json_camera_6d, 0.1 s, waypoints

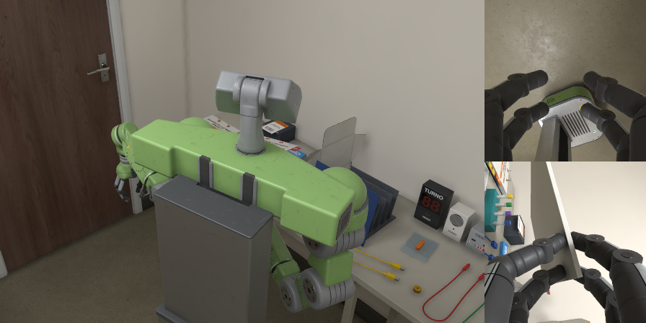R 36 2 1745, -1 -65 76, 3 -76 -65, 0, tips 18 -5 145, 18 9 147, -18 9 146, -18 -6 145. L -401 120 1783, -3 83 55, 86 -26 44, 33, tips 18 25 147, 18 -25 147, -18 -25 147, -18 25 147. Base. Camera 1198, 2 -83 -55
{"right": {"position": [0.036, 0.002, 1.745], "rotation": [-1.000, -0.013, -0.025, 0.026, -0.759, -0.651], "gripper": 0.000, "thumb": [0.018, -0.005, 0.145], "index": [0.018, 0.009, 0.147], "middle": [-0.018, 0.009, 0.146], "ring": [-0.018, -0.006, 0.145]}, "left": {"position": [-0.401, 0.120, 1.783], "rotation": [-0.509, -0.484, 0.712, 0.860, -0.261, 0.438], "gripper": 0.033, "thumb": [0.018, 0.025, 0.147], "index": [0.018, -0.025, 0.147], "middle": [-0.018, -0.025, 0.147], "ring": [-0.018, 0.025, 0.147]}, "base": [0.000, 0.000, 0.000]}

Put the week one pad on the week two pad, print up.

{"right": {"position": [0.028, 0.020, 1.760], "rotation": [-0.996, -0.090, -0.019, 0.079, -0.734, -0.674], "gripper": 0.000, "thumb": [0.018, 0.016, 0.132], "index": [0.018, -0.030, 0.120], "middle": [-0.018, -0.029, 0.118], "ring": [-0.018, 0.029, 0.120]}, "left": {"position": [-0.402, 0.120, 1.783], "rotation": [-0.509, -0.484, 0.712, 0.860, -0.262, 0.437], "gripper": 0.034, "thumb": [0.018, 0.025, 0.147], "index": [0.018, -0.025, 0.147], "middle": [-0.018, -0.025, 0.147], "ring": [-0.018, 0.025, 0.147]}, "base": [0.000, -0.001, 0.000]}
